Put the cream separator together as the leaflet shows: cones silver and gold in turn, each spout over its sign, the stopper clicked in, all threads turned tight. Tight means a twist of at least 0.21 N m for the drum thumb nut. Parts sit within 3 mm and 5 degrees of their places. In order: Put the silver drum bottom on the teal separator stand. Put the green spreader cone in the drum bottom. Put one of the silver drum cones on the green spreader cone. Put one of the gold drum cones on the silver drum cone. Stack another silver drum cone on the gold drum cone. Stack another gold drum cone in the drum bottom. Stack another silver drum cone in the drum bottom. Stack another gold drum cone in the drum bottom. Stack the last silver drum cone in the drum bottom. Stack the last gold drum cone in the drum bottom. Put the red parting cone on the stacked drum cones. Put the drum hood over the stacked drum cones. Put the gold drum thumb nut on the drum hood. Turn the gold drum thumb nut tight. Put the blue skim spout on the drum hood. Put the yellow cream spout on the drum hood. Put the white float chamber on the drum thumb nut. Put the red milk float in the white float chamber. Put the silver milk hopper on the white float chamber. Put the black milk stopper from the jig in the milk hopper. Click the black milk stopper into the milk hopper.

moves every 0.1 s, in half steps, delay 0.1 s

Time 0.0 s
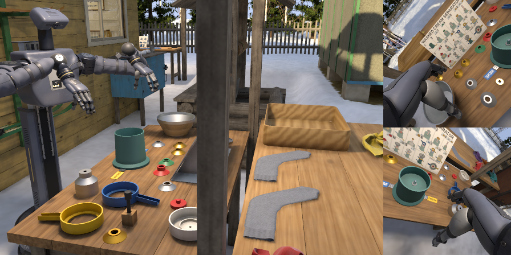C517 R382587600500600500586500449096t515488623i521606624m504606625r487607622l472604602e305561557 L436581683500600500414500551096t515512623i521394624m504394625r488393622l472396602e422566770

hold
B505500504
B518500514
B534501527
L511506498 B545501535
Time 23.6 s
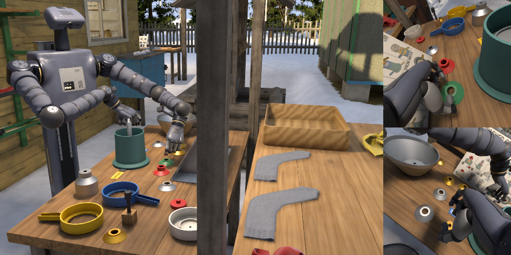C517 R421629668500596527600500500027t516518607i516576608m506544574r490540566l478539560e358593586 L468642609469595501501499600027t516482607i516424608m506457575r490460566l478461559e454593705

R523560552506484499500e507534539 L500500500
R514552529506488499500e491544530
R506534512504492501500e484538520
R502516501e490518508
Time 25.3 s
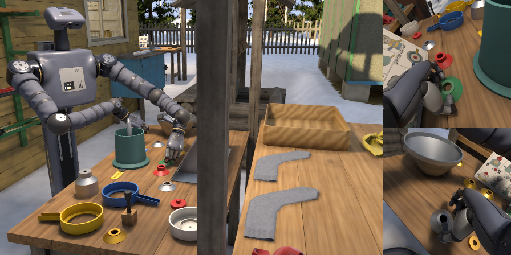C517 R426642678496595531599500512027t516518607i516576608m506544574r490540566l478539560e357602594 L468651609469595500502500600024t516480607i516426608m506457575r490460566l478461559e451596703

Li501505500
Li500505500
Lt500499500i500505500
Lt501501500i500501500
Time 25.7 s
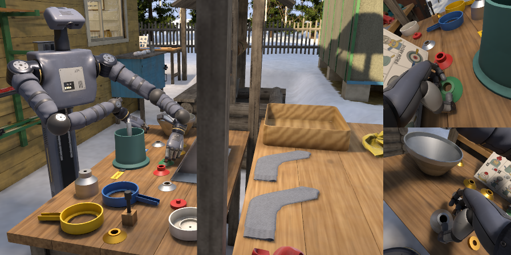C517 R426642678496595531599500512027t516518607i516576608m506544574r490540566l478539560e357602594 L468651609469595500502500600019t516478607i517432608m506457575r490460566l478461559e451596703

Lt501497499i501503499m500500499r500500499
Lt501495498i501504498m500500497r500500497l501500497
Lt500494498i501505498
Lt500493497i501508497m500500497r500500497
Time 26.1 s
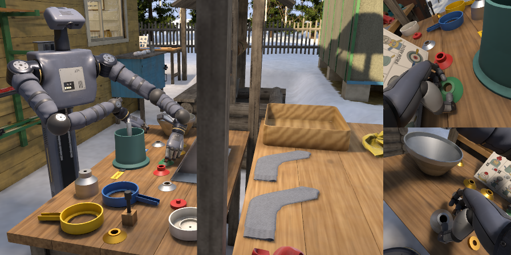C517 R426642678496595531599500512027t516518607i516576608m506544574r490540566l478539560e357602594 L468651609469595500502500600018t517477607i517432608m506457573r490460564l479461558e451596703

Lt500492497m500500497r500500497l500500498
Li501509496m500500497r500500497l500500498
L500496500
L500478500t501491497m500500497r500500497l501499498
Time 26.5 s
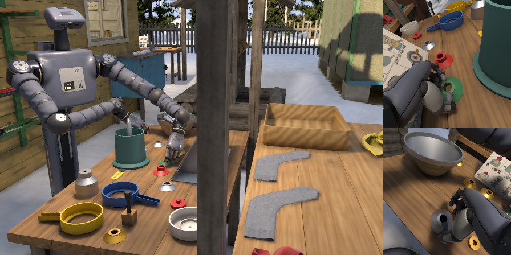C517 R426642678496595531599500512027t516518607i516576608m506544574r490540566l478539560e357602594 L468651609469595500502500600018t517477607i517432608m506456569r490460561l479461555e452596703

L500452500
L500426500m500500497l500499498e518468512
L500408500m500500497r500499498l500499498e523460513
L500400500
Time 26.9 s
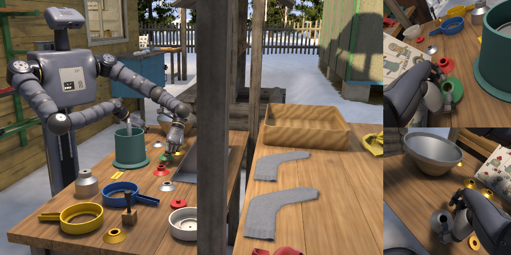C517 R426642678496595531599500512027t516518607i516576608m506544574r490540566l478539560e357602594 L468636609470595500502500600018t517477607i517432608m506456565r491460558l479459552e455590706

L497400501
L488398499t500491496m500499498r499499499l500499499
L477400501
L464406502501500503500
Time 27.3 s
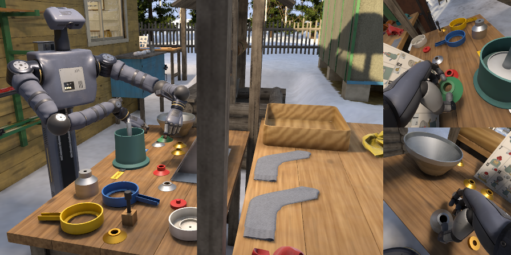C517 R426642678496595531599500512027t516518607i516576608m506544574r490540566l478539560e357602594 L466614609470595500502500600018t516477607i517432608m506456563r490459556l478458551e459583707

L452412503i502510496m500499500r500498499
L437422503e510470510
L426432505
L416446505
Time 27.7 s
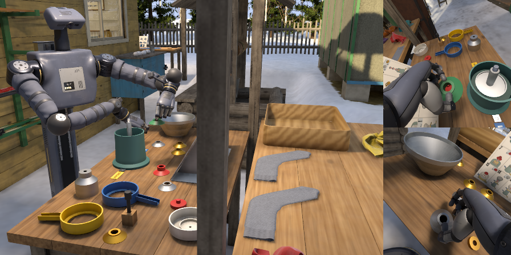C517 R426642678496595531599500512027t516518607i516576608m506544574r490540566l478539560e357602594 L453597610469595500502500600019t516477607i517432608m506455563r490457556l478458551e461577709

L409460505
L406478506
L412494505
L432516504
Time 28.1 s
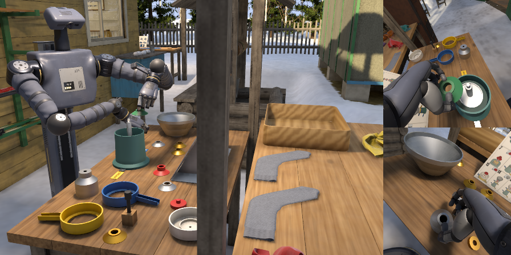C517 R426642678496595531599500512027t516518607i516576608m506544574r490540566l478539560e357602594 L436592611469595500502500600019t516477607i517432608m506455563r490457556l478458551e461576708

L457532502
L482540502
L496536499
L500522500500498500500
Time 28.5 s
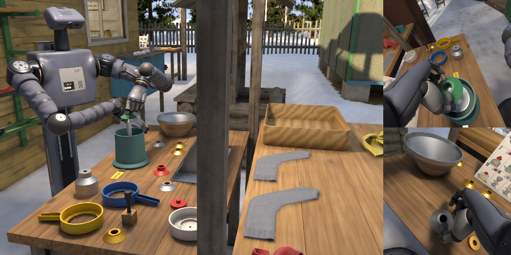C517 R426642678496595531599500512027t516518607i516576608m506544574r490540566l478539560e357602594 L428598612469595501502500600019t516477607i517432608m506455563r490457556l478458551e460580709

hold
L500500500500500500500
hold
R500502500 L500502500
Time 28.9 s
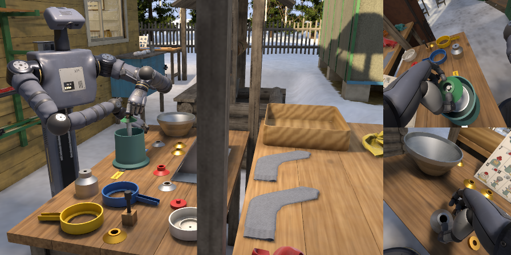C517 R426642678496595531599500512027t516518607i516576608m506544574r490540566l478539560e357602594 L428600612469595500501500600019t516477607i517432608m506455563r490457556l478458551e460581710

R499518502499500497500 L498512499499500497500
R499536502 L498522499501500496500
R499542502e481530514 L498534499
R500534500e478536519 L500542500
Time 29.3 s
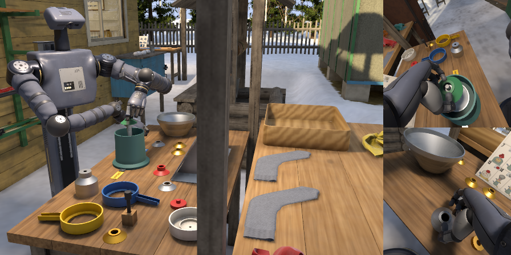C517 R425648679497595530599499512027t516518607i516576608m506544574r490540566l478539560e355605595 L428605611470596501501500600019t516477607i517432608m506455563r490457556l478458551e459582710

R500520500e484524513 L500546500
Re494508505 L500548500
L500550500
R500500500t501504500i501496500 L499550502
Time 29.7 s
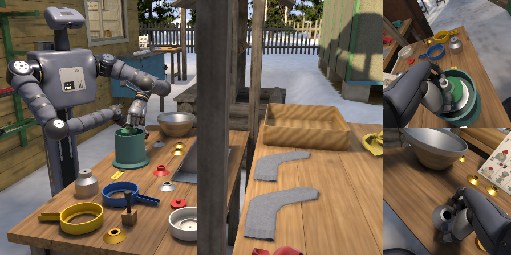C517 R425651679497595530599499512027t516518607i516576608m506544574r490540566l478539560e352609597 L428615611470595501501500600019t516477607i517432608m506455563r490457556l478458551e457587712

Rt501505500i501495500 L500546500
Ri501495500 L500538500t501494497i501507497
Ri500495500 L500520500t500498499i500503499
Rt500501500i500495500 L500506500t500501500i500499500
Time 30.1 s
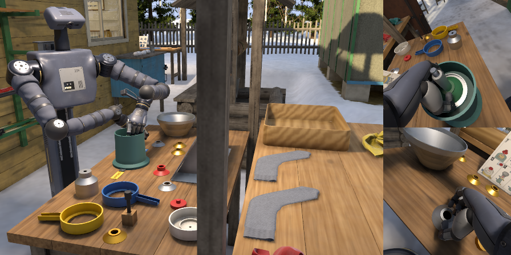C517 R425651679497595530599499512019t517523607i517570608m506544574r490540566l478539560e352609597 L428623611471596501501500600019t516477607i517431608m506455563r490457556l479458551e456590713

Rt500501500i500495500 Lt500503500i500498500
Rt500499500i500499500 Lt499504500i500496500
Rt500503499i500497499m500500499r500500499l501500499 Lt499505500i499495500
Rt500506498i501495497m500500497r500500497l501500497 Lt500503500i499495500m500501505r500502504l500502504
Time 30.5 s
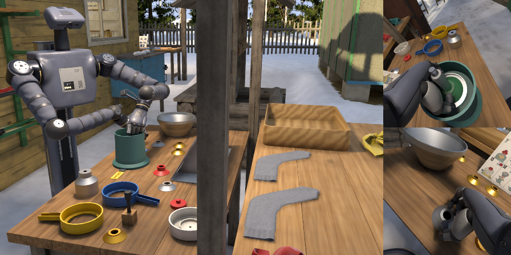C517 R425651679497595530599499512019t517522607i517568608m506544574r490540566l479539559e352609597 L428623611471596501501500600026t515481607i517427608m506455563r490457556l479458551e456590713

Rt500508497i501493496 Lm500502507r500501504
Rm500500497r500500497l501500497 Li500498499m500502507r500502507l500502508
Rt501508497i502490496m500500497r500500497l501500497 Lm500501505l500501507
Ri502490497m500500497 Lm500501505r500500504l500501507
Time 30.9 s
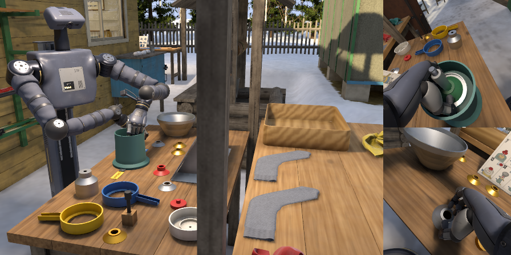C517 R425651679497595530599499512018t517523607i517569608m506544570r490540562l479539556e352609597 L428623612471596500501500600027t516482607i517424608m506457570r490460563l479461557e456590713

Rm500500497r500500497l500500498 Lm500500504r500500502l500500506
Rm500500497r500501497l500500498 Lm500499505r500500502l499499506
hold
Rm500500497r500501498l500501498 Lm500498504
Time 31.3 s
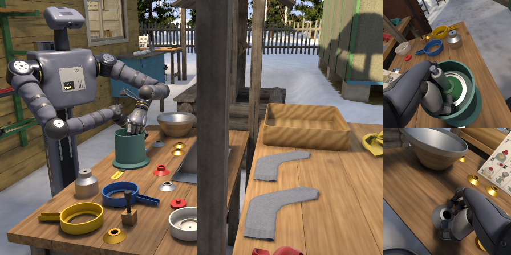C517 R425651679497595530599499512018t518523607i518569608m506544566r490540558l479539553e352609597 L427623612471596500501500600027t516482607i517424607m506457575r490459566l479462562e456590714

R502500497 Lt500500499m500499503l499499503
hold
Rt500508497m500501498r500501499l500501499 Lm500500501
Ll498499502
Ll498499501
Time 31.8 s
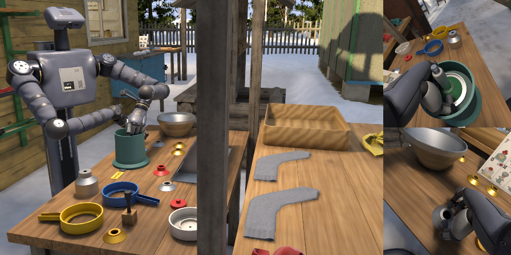C517 R426651679497595530599499512019t518523607i518569608m506545563r490542557l478541551e352608597 L427623612471596500501500600027t516482606i517424607m506456576r490459566l479462563e456590714

Rr499501499l500501499 Lm500500499l499498500
L501488496
L502464497l499498499
L503434495m500500499l499498499
L499410497l500500499e517458482
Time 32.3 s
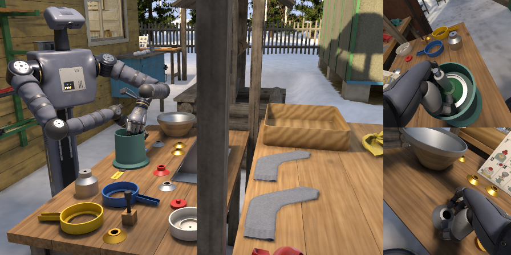C517 R426651678497595531599499512019t518523607i518569608m506545563r490542556l478542551e352608597 L428618611471596500501500600027t516482606i517424607m506456575r490459566l478460562e457587712

L499408502t500501500l501501498
L504424505
L519450515500496500500l501501499
L541476536500492500500
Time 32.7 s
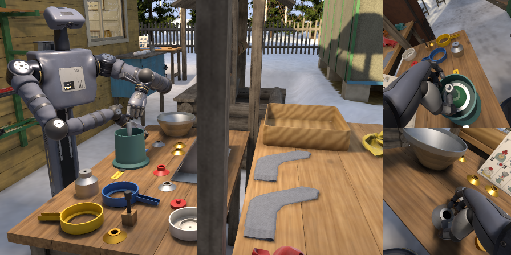C517 R426651678497595531599499512019t518523607i518569608m506545563r490542556l478542550e352608597 L429599613471596500500500600027t516482606i517424607m506456575r490460566l479461560e460579711

R500486500 L559498555500488500500
R501460498 L573510567500486500500
R501432491500502500500 L578516570500486500500
R501410481502504501500 L579522572502486501500
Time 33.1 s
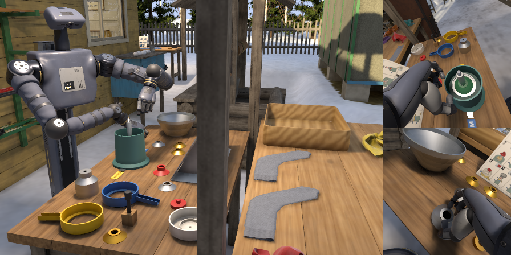C517 R426645678497595531599499511019t518523607i518569608m506545563r490542556l478542550e354606595 L442600624471596497491500600027t516483606i517424607m506456575r490460566l479461560e460578728

R501400464502504501500e517456465 L579524572502486501500
R501402450499504502500e512448457 L579524572500484500500e483478581
R501408438499506502500e503450453 L579526572500484500500
R503414429 L579528572500484500500
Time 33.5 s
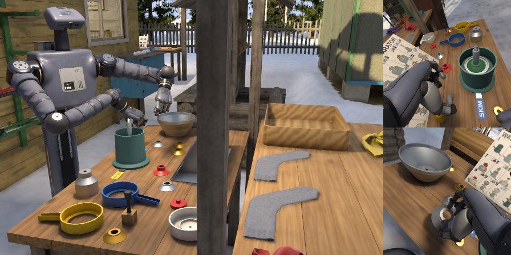C517 R426624669498595531600500508019t518523607i518569608m506545563r490542556l478542550e356596587 L459605640471595494480500598027t516483606i517424607m506456575r490460566l479461560e456573745

R502422419500504500500 L578530570502486501500
R502428412500504500500 L576532569502486501500
R503436407502504501500 L576534569500484500500
R504442406502504501500 L576534569500484500500
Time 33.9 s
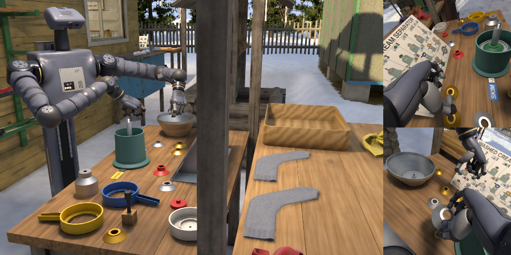C517 R427606649499595531600500504019t518523607i518569608m506545563r490542556l478542550e351587576 L478613657471595491468500595027t516483606i517424607m506456575r490460566l479461560e451570756

R505448401500504500500 L576534569500484500500
R504454399499504502500 L576538569500486500500
R504462396499506502500 L574540568500486500500
R504470396 L574542568500484500500
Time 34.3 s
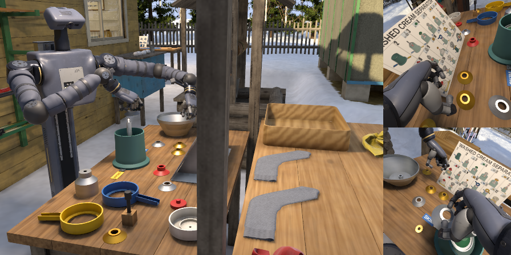C517 R428596627500595531600500501019t518523607i518569608m506545563r490542556l478542550e343580567 L495621672472595487457500591027t516483606i517424607m506456575r490460566l479461560e449568761

R502488409500504500500 L573546567501484498500
R502508433 L572550564503484499500e503510492
R500524461500502500500 L567554561502486501500
R501536484 L562558557500486500500
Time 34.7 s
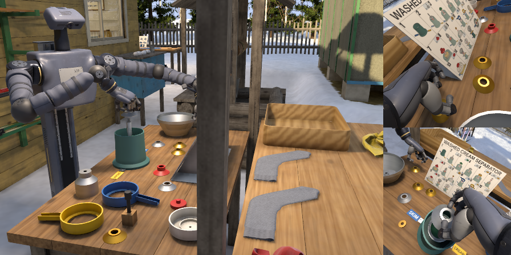C517 R428596612500595531600500499019t518523607i518569608m506545563r490542556l478542550e337580563 L511631686473595484447499585027t516483606i517424607m506456575r490460566l479461560e449571759

R499534497 L545560543500488500500
L528550526501490498500
L514532512501494498500
R500500500 L504514505
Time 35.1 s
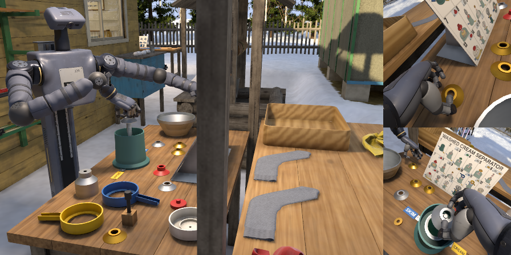C517 R428601612500595531600500498019t518523607i518569608m506545563r490542556l478542550e335582564 L518642692474595483441499581027t516483606i517424607m506456575r490460566l479461560e450576756

R500500500
hold
hold
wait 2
R499498502e498492496
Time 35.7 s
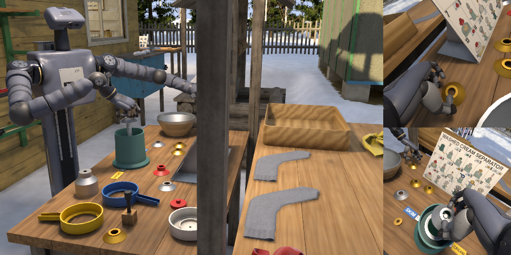C517 R428601612500595531600500498019t518523607i518569608m506545563r490542556l478542550e336582564 L518642693475595483441499581027t516483606i517424607m506456575r490460566l479461560e450576756

hold
hold
hold
R497512501498500499500 L498518499498500499500
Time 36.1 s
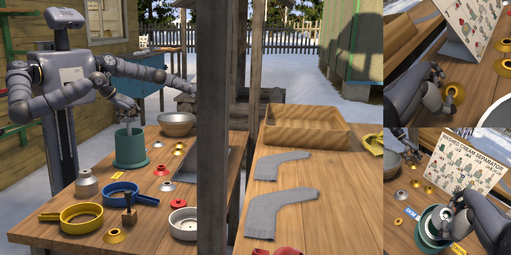C517 R428600612500595531600500498019t518523607i518569608m506545563r490542556l478542550e335581563 L518642693475595483441499581027t516483606i517424607m506456575r490460566l479461560e450576756

R497522501 L498536499
R498532499498500499500 L498542499
R500538500 L498534499
R500544500 L500520500
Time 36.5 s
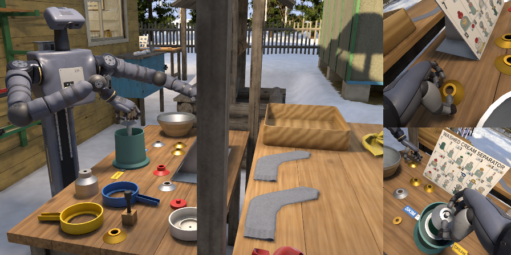C517 R428607612501595530600499498019t518523607i518569608m506545563r490542556l478542550e334585564 L518650692475595482441500581027t516483606i517424607m506456575r490460566l479461560e450581754

R498548499 L500506500
R498548499
R500546500 Lt500496500i500504500
R500542500 Lt500495500i500505500
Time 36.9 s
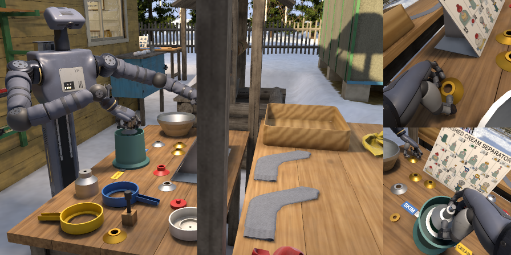C517 R428617612501595530600499498019t518523607i518569608m506545563r490542556l478542550e331590565 L518651692475595482441500581026t516482606i517425607m506456575r490460566l479461560e450581753

R500536500t499506498i501493497r500501500 Li500505500
R498520499t500502499i500497499r500501500 Lt501497500i501505500
Rt500499500i500501500r500499500 Li501505500
Rt500497500i500502500r500499500 Li501505500
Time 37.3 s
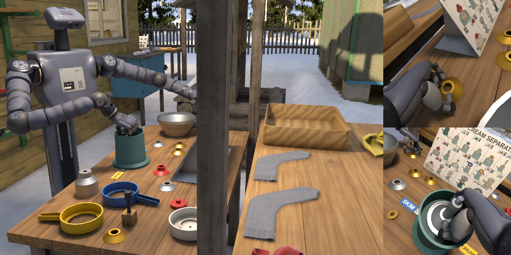C517 R428622612501595530600499498019t517523607i517569608m506545563r490543556l478542550e330592566 L518651692475595482441500581019t517477607i517431608m506456575r490460566l479461560e450581753

R500500500t500496500i500504500 Lt500501500i500501500
Rt499495500i499507500m500499503r500499502l500499502 Lt500497499i500503499m500500498r500500499l500500499
Rt499498499i499505499m500499507r500499504l501498505 Lt500493498i501505498m500500497r500500497l501500497
Rm500498507l500499504 Lt500492498i501507497m500500497
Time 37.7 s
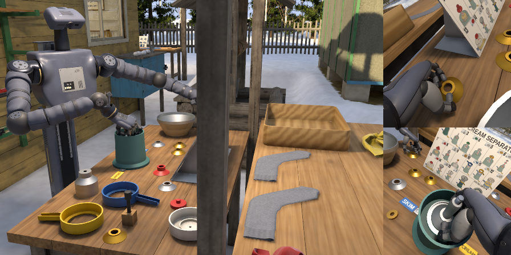C517 R428622612501595530600499498026t517518607i517574608m506544564r490541557l478541551e330592566 L518651692475595482441500581019t517478607i517432608m506456574r490460565l479461559e450581753

Rm500500506r500499506l501498504 Lt500492497i501509496m500500497r500500497l501500497
Rm500500505l501499505 Lt500491497m500500497r500500497l501500497
Rr500500504l501499505 Lm500500497
Rm500501504r500500502l500501504 Lm500500497r500500497l500500498
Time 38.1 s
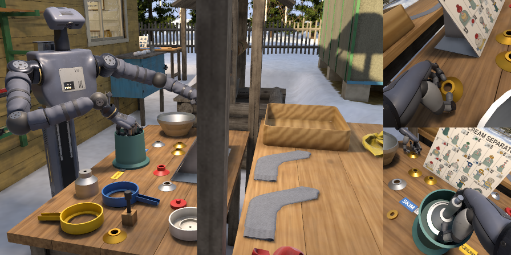C517 R428622612501595530600499498026t516518606i517575607m506543573r490540564l479538558e330592566 L518651692475595482441500581018t517477607i517432608m506456569r491460561l480461555e450581753

Rr500500502l500501503 Lm500500497l500500498
R501498498m500501503l500501503 L500496500m500500497r499499497l500500498
R501482498 L498476499
R501458498 L493452495m500500497l500499499
